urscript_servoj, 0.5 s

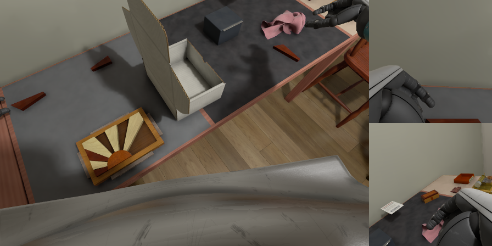R joints -19 128 -21 116 135 32 54, 520 -421 222, 58 58 -57, 71 -71 0, 24, tips 15 19 124, 15 74 125, 6 44 74. L joints 53 77 -91 64 33 32 116, 498 523 47, 42 -71 -57, -86 -51 -1, 23, tips 15 -21 124, 15 -73 125, 6 -44 75. Torso joints 305. Base. Head -9 66. Camera 128 -9 537, 41 -6 -91, -15 -99 0
servoj([-0.3381, 2.2404, -0.3734, 2.0306, 2.3558, 0.5651, 0.9408]) # right
rq_move(190) # right
set_thumb([0.015, 0.019, 0.124]) # right
set_index([0.015, 0.074, 0.125]) # right
set_middle([0.006, 0.044, 0.074]) # right
servoj([0.9220, 1.3372, -1.5895, 1.1239, 0.5809, 0.5622, 2.0206]) # left
rq_move(195) # left
set_thumb([0.015, -0.021, 0.124]) # left
set_index([0.015, -0.073, 0.125]) # left
set_middle([0.006, -0.044, 0.075]) # left
set_torso([0.305])
set_base([0.000, 0.000, 0.0000])
set_head([-0.1527, 1.1479])

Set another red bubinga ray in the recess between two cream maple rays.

servoj([-0.3390, 2.2399, -0.3726, 2.0298, 2.3555, 0.5650, 0.9410]) # right
rq_move(191) # right
servoj([0.9044, 1.3039, -1.5665, 1.1329, 0.6148, 0.5200, 1.9740]) # left
set_thumb([0.016, -0.020, 0.124]) # left
set_base([0.000, 0.000, 0.0002])
